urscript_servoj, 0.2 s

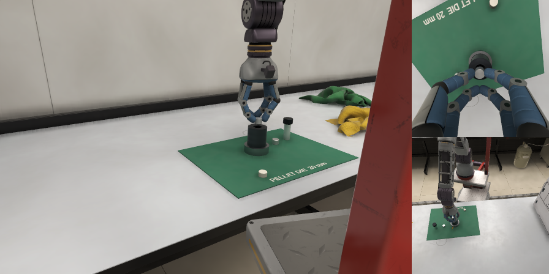R joints -7 31 112 0 37 -83, 809 62 97, 0 0 -100, 0 100 0, 14, tips 18 -16 146, 18 14 146, -18 4 146, -18 -7 146. Torso joints 356. Base. Camera 113 318 298, 93 -16 -34, -17 -99 0
servoj([-0.1235, 0.5454, 1.9527, -0.0062, 0.6402, -1.4418])
rq_move(226)
set_thumb([0.018, -0.016, 0.146])
set_index([0.018, 0.014, 0.146])
set_middle([-0.018, 0.004, 0.146])
set_ring([-0.018, -0.007, 0.146])
set_torso([0.356])
set_base([0.000, 0.000, 0.0000])

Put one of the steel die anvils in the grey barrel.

servoj([-0.1260, 0.5524, 1.9541, -0.0054, 0.6314, -1.4400])
rq_move(254)
set_thumb([0.018, -0.008, 0.143])
set_index([0.018, 0.002, 0.141])
set_middle([-0.018, -0.009, 0.140])
set_ring([-0.018, 0.005, 0.140])
set_base([0.000, 0.000, 0.0001])
